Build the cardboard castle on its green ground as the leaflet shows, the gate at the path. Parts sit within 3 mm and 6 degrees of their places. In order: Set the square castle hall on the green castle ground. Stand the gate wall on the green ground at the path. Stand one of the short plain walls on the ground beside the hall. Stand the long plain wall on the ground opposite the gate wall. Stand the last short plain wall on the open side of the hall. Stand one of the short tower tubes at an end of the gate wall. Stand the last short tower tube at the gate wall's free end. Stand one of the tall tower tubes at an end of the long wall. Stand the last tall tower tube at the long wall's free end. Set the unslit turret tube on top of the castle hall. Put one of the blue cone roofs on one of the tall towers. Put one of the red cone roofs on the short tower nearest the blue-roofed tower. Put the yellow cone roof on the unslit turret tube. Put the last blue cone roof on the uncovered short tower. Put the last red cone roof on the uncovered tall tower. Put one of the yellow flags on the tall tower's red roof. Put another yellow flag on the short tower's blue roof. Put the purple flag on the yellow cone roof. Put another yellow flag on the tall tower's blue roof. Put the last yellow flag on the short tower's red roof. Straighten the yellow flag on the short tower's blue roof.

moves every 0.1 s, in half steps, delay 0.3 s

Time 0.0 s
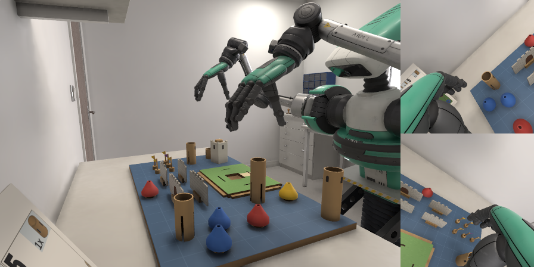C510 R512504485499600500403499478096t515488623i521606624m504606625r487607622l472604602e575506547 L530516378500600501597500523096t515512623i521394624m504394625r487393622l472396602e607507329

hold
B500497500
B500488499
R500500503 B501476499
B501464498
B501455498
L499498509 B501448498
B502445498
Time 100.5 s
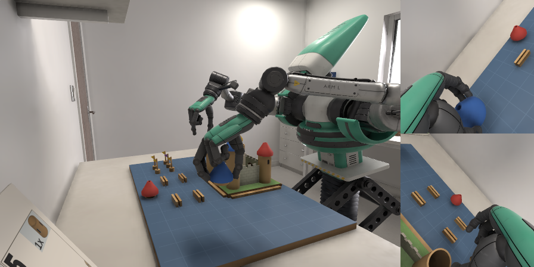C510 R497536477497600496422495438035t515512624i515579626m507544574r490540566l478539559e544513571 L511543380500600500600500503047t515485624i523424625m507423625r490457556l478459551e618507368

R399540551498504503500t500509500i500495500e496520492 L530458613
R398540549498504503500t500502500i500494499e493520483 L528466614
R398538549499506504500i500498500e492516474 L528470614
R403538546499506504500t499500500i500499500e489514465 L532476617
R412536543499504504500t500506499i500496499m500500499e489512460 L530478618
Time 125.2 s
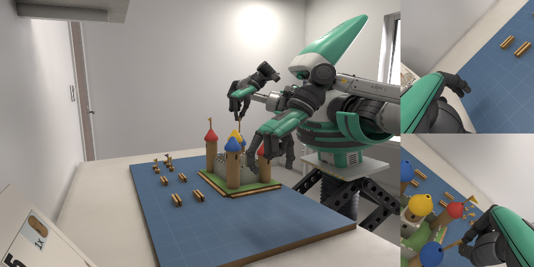C510 R537525491485599503406487470000t515540624i516553626m507544570r490540562l479539556e550501579 L541543386500600500598500519070t515496624i524411625m506410626r490460566l478461560e643516365

hold
hold
R500502497500502500500
R498506496500504500500
R500508497
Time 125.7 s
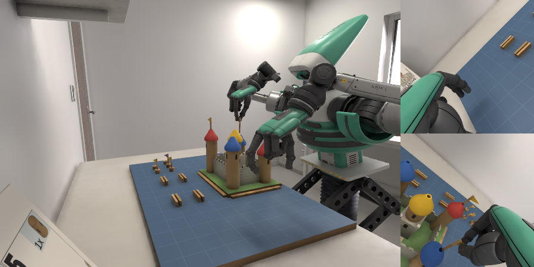C510 R537525491485599503406487470000t515540625i516553626m507544569r490541562l479539556e550501579 L541543386500600500598500519070t515496624i524411625m506410626r490460566l478461560e643516365

R500508500
R500510500
R500514500
R502518501
R500518503
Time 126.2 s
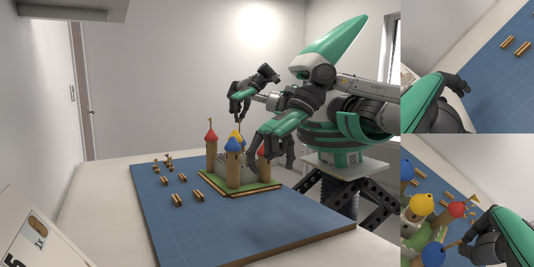C510 R537527490485599503405487471000t515540625i516553626m507544569r490541561l479539556e549501578 L541543386500600500598500519070t515496624i524411625m506410626r490460566l478461560e643516365

hold
R500502500
hold
R500500500
hold
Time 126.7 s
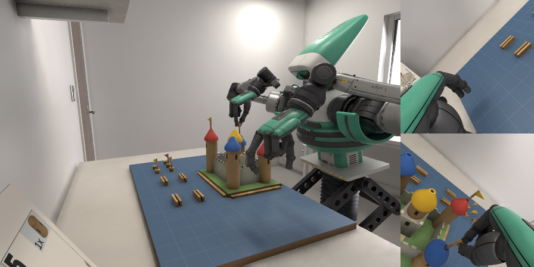C510 R537530491485599503405487471000t515540625i516553626m507544569r490541561l479539556e549503579 L541543386500600500598500519070t515496624i524411625m506410626r490460566l478461560e643516365

hold
hold
hold
R500500500
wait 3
Rt500502499i500497499
R502498501t500499500i500499500
Ri500501500
R500498500t500499500i500502500
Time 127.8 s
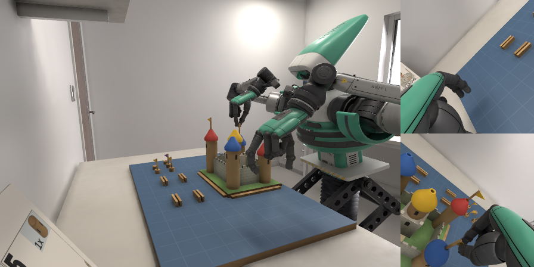C510 R537531491485599503405487471000t515540625i516553626m507544569r490541561l479539556e549503578 L541543386500600500598500519070t515496624i524411625m506410626r490460566l478461560e643516365

R500498500t500498500i500502500
R500494500t500498500i499505500
R500480500t500492499i498515500m500500502r500500502l500500501
R493466503t501489499i498519498m500500503l500500502
R464464509498496499500t501492499i499512498m500500504
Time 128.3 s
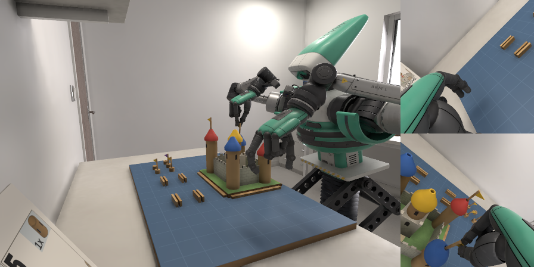C510 R537530491485599503405487471000t515537625i517552626m507544569r490541561l479539556e549503579 L541543386500600500598500519070t515496624i524411625m506410626r490460566l478461560e643516365

R431472517498492496500t500497500i500504499r500500502l500500502
R405498522498488496500e515526538
R391520525497486498500i500498501r500500502l501500501e515534538
R385534526497486498500r500499501l501500501e512536531
R385534526496486499500m500500501r500499501e508534520
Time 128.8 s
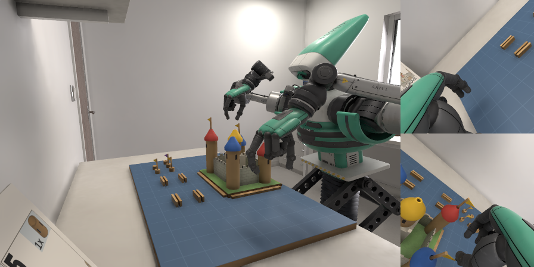C510 R529523492487599502406488469013t515527624i515567625m507543573r490541564l478539558e550503581 L541543386500600500598500519070t515496624i524411625m506410626r490460566l478461560e643516365

R388534525497488500500e503528512
R388538525498488499500e496526499
R386538524496486499500e491522491
R389544524496486499500e489522487
R394550524497486500500
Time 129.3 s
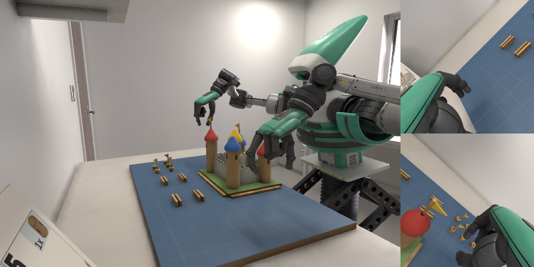C510 R499531499489599499410490457012t515528624i515566626m507543574r490540566l479539560e553512587 L541543386500600500598500519070t515496624i524411625m506410626r490460566l478461560e643517365

R399558521497488500500
R414572517497490500500
R431578514497492500500
R460568508
R483548503499498502500
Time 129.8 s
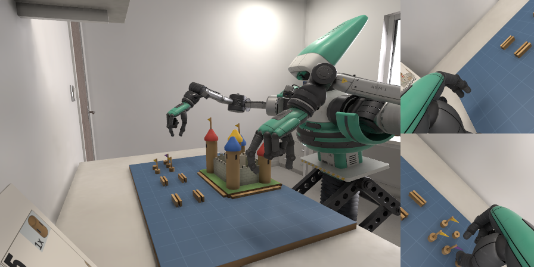C510 R470543505492600495416491447012t515528624i515566626m507543574r490540566l479539560e549518582 L541543386500600500598500519070t515496624i524411625m506410626r490460566l478461560e643517365

R496524499
R501506498
hold
hold
R500514500t500503500i500497500
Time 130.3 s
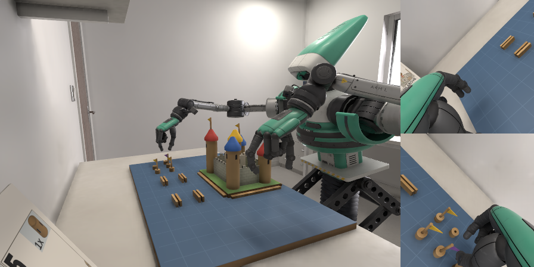C510 R459558508492599494418490444012t515528624i515566626m507543574r490540566l479539560e547524578 L541543386500600500598500519070t515496624i524411625m506410626r490460566l478461560e643517365

R498526499t500505500i500494500
R498532499t500505500
R501526498t500505500i501494500
R503516500t500504500i501494500e500498503
Rt500504500i501494500
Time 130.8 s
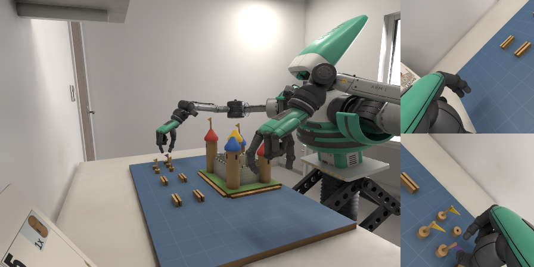C510 R459561507492599494418490444008t515530624i515563626m507543574r490540566l479539560e547525578 L541543386500600500598500519070t515496624i524411625m506410626r490460566l478461560e643517365

Rt500505500i501494500
Rt500505500i501495499
R500500500t500505500i500496499
Rt500502500
Rt500504499i500495499m500500499r500500499l500500499
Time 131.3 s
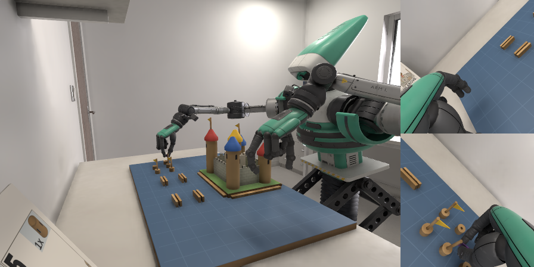C510 R459564507492599494418490444000t515537624i516555626m507543574r490540566l479539560e547526579 L541543386500600500598500519070t515496624i524411625m506410626r490460566l478461560e643517365

Rm500500497r500500498l500500498
Rt501504498i501494498r500500497l500500497
Rm500500497
hold
Rm500500498r500501498
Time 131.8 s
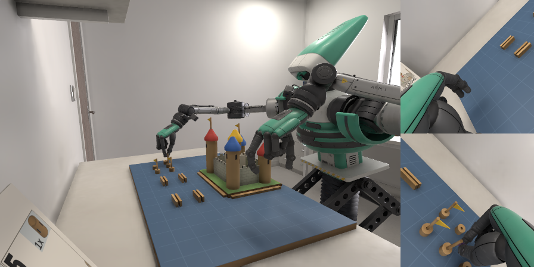C510 R459564507492599494418490444000t515539625i516552626m507543573r490540565l478539559e547526579 L541543386500600500598500519070t515496624i524411625m506410626r490460566l478461560e643517365

R500496500
R500480500
R500456500
R504426498500502500500
R509404494
R522388486502502501500
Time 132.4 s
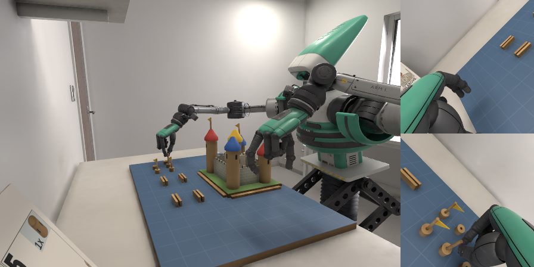C510 R459563507492599494418490444000t515539624i517551625m507543569r490541561l478539556e547525579 L541543386500600500598500519070t515496624i524411625m506410626r490460566l478461560e643517365

R532382479502504501500e497448490
R546384471502506501500e498446489
R559392463503508500500e501450488
R572404456503510500500e501454486
R579414449503510500500e500454480
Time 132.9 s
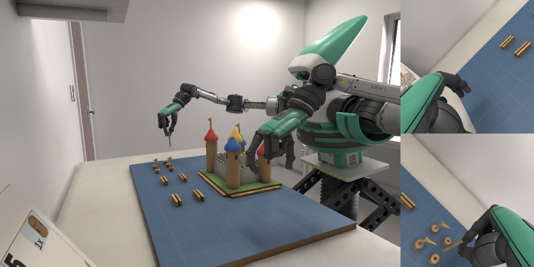C510 R464538504491599494417489445000t515539624i517551625m507543569r490541561l478539556e546516577 L541543386500600500598500519070t515496624i524411625m506410626r490460566l478461560e643517365

R587424444502512501500e501454478
R591434442502512501500
R596440439502512501500
R600448437503514500500
R601456435504514501500
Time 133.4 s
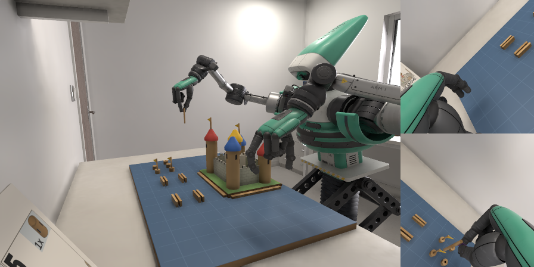C510 R483513492490599497412489453000t515539624i517551625m507543569r490541561l478539556e547503573 L541543386500600500598500519070t515496624i524411625m506410626r490460566l478461560e643517365

R602464433504514501500e507448446
R604482435502514501500
R602506438502514501500
R578546450502510501500
R552580466503506500500
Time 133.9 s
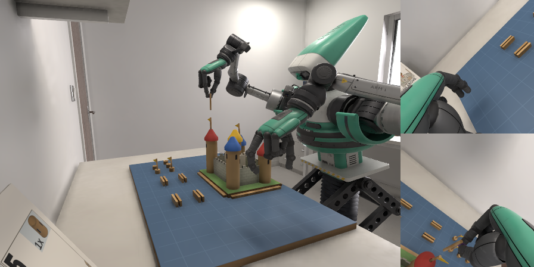C510 R510499475488599500407489464000t515539624i517551625m507543569r490541561l478539556e547490561 L541543386500600500598500519070t515496624i524411625m506410626r490460566l478461560e643517365

R525576483
R508550496
R502526501498500499500e498506506
R502512501
hold
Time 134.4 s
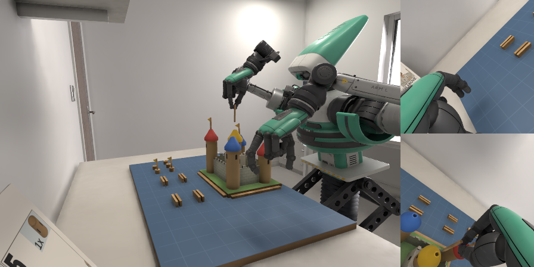C510 R528512464487599503405489472000t515539624i517551625m507543569r490541561l478539556e546490551 L541543386500600500598500519070t515496624i524411625m506410626r490460566l478461560e643517365

hold
hold
R500502500502500501500
R502506501
R502506501
R500506503
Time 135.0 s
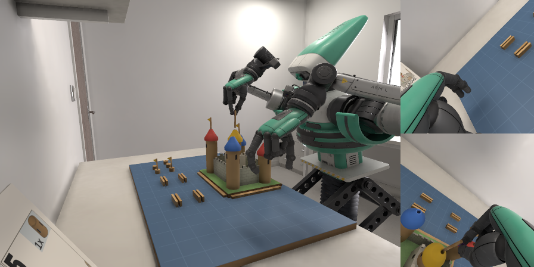C510 R529516464488599502405489472000t515539624i517551625m507543569r490541561l478539556e546491552 L541543386500600500598500519070t515496624i524411625m506410626r490460566l478461560e643517365

R500512503
R500516500
R500518500
R500516500
R499510502
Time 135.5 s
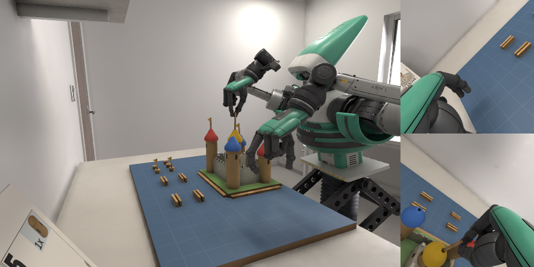C510 R529518464487599503405489472000t515539624i517551625m507543569r490541561l478539556e545492552 L541543386500600500598500519070t515496624i524411625m506410626r490460566l478461560e643517365

hold
hold
hold
Rt500503499i500498499
R500498500t499500500i500499500
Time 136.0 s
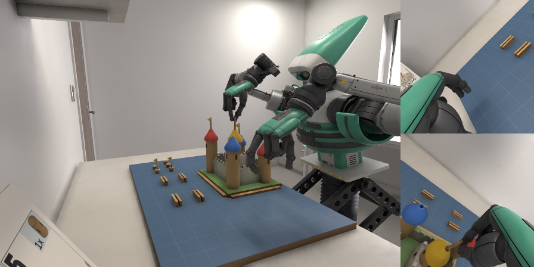C510 R528521464487599503405489472000t515539624i517551625m507543569r490541561l478539556e545493553 L541543386500600500598500519070t515496624i524411625m506410626r490460566l478461560e643517365

Rt500499500i500501500
Rt500498500i500501500
R502498501t501497500i500502500
R502494501t500498500i499505500
R500476500t500492500i498516500m500500502r500500502l500500501
R496458502t500490499i497521500m500500503l500500502
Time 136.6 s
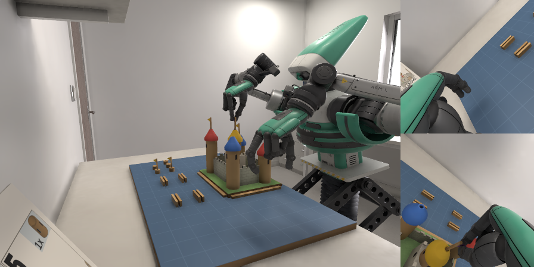C510 R528521464487599503405489472000t515536625i517550625m507543569r490541561l478539556e545493553 L541543386500600500598500519070t515496624i524411625m506410626r490460566l478461560e643517365

R471444513501496498500t500494500i499512499m500500504
R440442528500492497500t500499500i500504499r500500502l501500502
R411470544497488498500r500500502e500516547
R395506553497484498500e500530562
R389530555497482498500i500499500m499500501r500499501
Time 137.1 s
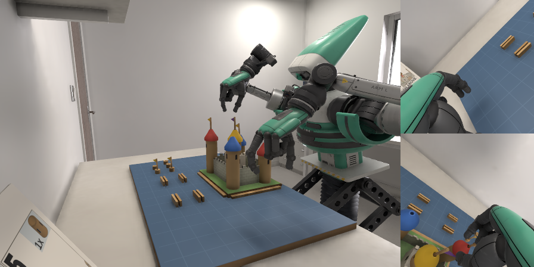C510 R524512466488599503405490470014t515527624i515567625m507543573r490541563l478539558e546491553 L541543386500600500598500519070t515496624i524411625m506410626r490460566l478461560e643517365

R390538554496482499500r500499501
R394544551496484499500
R396552551496486499500
R403564548496486499500
R408576545497486500500e499542519
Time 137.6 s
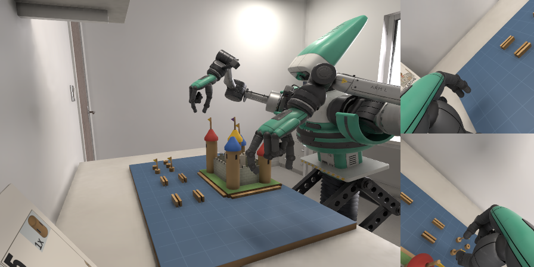C510 R496515480490599499410491457011t515528624i515566625m506543574r490540566l479539559e545499566 L541543386500600500598500519070t515496624i524411625m506410626r490460566l478461560e643517365

R419588540497488500500e499540514
R431598534497490500500e497544508
R451608524498492499500e500548507
R468608517e500546507
R484584508499498502500
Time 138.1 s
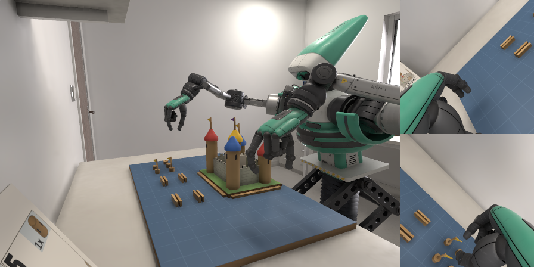C510 R471535492492600495416490446011t515528624i515566625m506543574r490540566l479539559e545511572 L541543386500600500598500519070t515496624i524411625m506410626r490460566l478461560e643517365

R496556502
R500524500
hold
hold
R500500500
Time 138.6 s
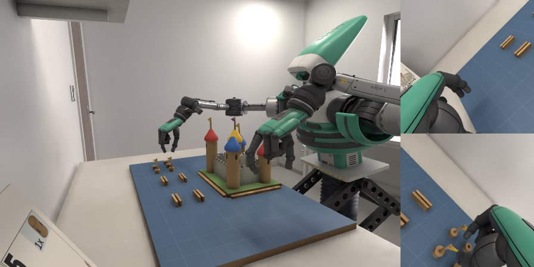C510 R464557495492600495418490443011t515528624i515566625m506543574r490540566l479539559e545522574 L541543386500600500598500519070t515496624i524411625m506410626r490460566l478461560e643517365

R500502500t500503500i499498500
R500514497t500505500i500496500
R500524497t500505500
R500530497t500505500i500496500
R500528500t500505500i500496500
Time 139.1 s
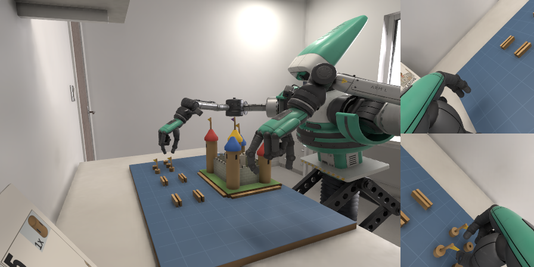C510 R464558495492599494418490444009t515530625i515565625m506543574r490540566l479539559e545522574 L541543386500600500598500519070t515496624i524411625m506410626r490460566l478461560e643517365

R500518500t500505500i500496500
Rt500505500i501495500
Rt500505500i501495500
Rt500505500i501495500
Ri500495500
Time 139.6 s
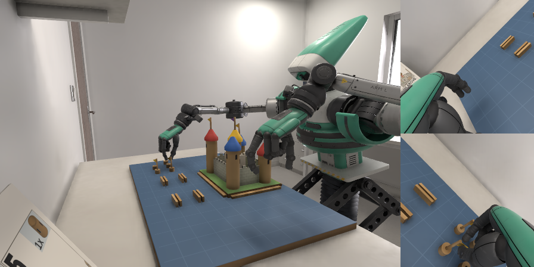C510 R464564494492600495418490444000t515537625i516559625m506543574r490540566l479539559e545525574 L541543386500600500598500519070t515496624i524411625m506410626r490460566l478461560e643517365

Rt500502499i500498500
R502500501t500504498i500496498m500500498r500501499l500500499
Rm500500497r500501498l500500498
Rt501506499i501496499r500500497
Rm500500497r500500497l500500498
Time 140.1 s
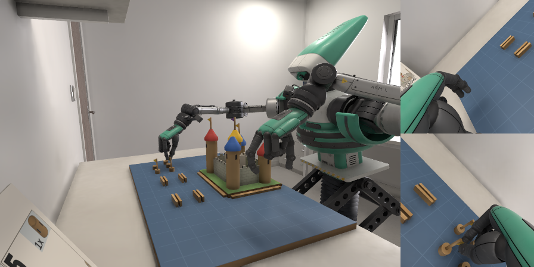C510 R464564494492599495418490444000t515541625i516555626m506543574r490540566l479539559e545525574 L541543386500600500598500519070t515496624i524411625m506410626r490460566l478461560e643517365

hold
hold
R500480500
R501458498
R509428491500502500500e498468496
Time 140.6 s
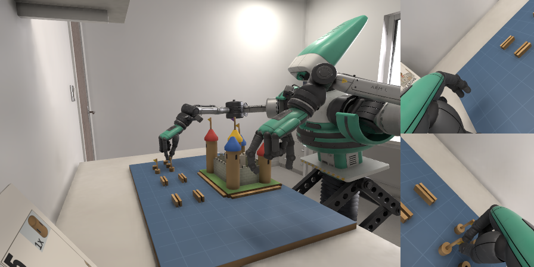C510 R464564494492599495418490444000t515542625i517555626m506543570r490540562l478539557e545525574 L541543386500600500598500519070t515496624i524411625m506410626r490460566l478461560e643517365

R521408481499504502500e497458493
R541402463499506502500e495456486
R560410445500508500500e496458482
R574422432502512501500
R578432426502514501500
